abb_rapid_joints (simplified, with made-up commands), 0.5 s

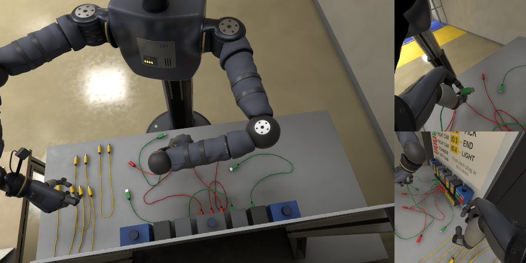R joints 95 48 -104 73 140 -63 -34, 571 -204 295, -38 28 -88, 60 80 0, 14, tips 17 26 106, 18 68 107, 6 43 74, -10 40 66, -22 40 59. L joints 87 25 -105 99 -64 102 83, 368 150 210, -1 37 -93, 100 3 1, 5, tips 16 -32 124, 16 -58 126, 7 -45 63, -10 -43 56, -22 -41 51. Torso joints 852. Base. Camera 681 199 1108, -41 -4 -91, -12 99 1
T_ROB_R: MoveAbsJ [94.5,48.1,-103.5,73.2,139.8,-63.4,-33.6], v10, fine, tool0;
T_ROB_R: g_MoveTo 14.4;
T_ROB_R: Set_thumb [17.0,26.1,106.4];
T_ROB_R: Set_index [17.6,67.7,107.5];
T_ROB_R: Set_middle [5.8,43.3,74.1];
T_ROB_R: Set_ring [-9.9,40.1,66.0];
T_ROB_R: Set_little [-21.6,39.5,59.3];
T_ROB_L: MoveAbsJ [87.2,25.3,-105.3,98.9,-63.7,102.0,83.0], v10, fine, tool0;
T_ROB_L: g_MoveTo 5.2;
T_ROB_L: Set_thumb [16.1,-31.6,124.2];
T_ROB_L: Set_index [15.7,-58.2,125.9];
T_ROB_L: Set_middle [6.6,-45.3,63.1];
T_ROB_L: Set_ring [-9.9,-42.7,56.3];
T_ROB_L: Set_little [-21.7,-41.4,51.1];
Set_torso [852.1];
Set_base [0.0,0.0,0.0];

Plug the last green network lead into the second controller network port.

T_ROB_R: MoveAbsJ [95.0,48.0,-104.4,73.2,140.3,-63.1,-33.9], v10, fine, tool0;
T_ROB_R: g_MoveTo 14.8;
T_ROB_R: Set_thumb [17.0,25.9,106.2];
T_ROB_R: Set_index [17.0,68.3,107.1];
T_ROB_R: Set_middle [5.7,43.4,74.3];
T_ROB_R: Set_ring [-9.9,40.4,66.0];
T_ROB_R: Set_little [-21.4,39.5,59.0];
T_ROB_L: MoveAbsJ [97.0,27.1,-118.9,102.1,-71.6,102.7,59.2], v200, fine, tool0;
T_ROB_L: g_MoveTo 0.0;
T_ROB_L: Set_thumb [17.2,-45.4,119.7];
T_ROB_L: Set_index [17.9,-44.1,120.7];
T_ROB_L: Set_middle [6.6,-45.4,62.5];
T_ROB_L: Set_ring [-10.2,-43.2,56.2];
T_ROB_L: Set_little [-21.2,-41.0,51.5];
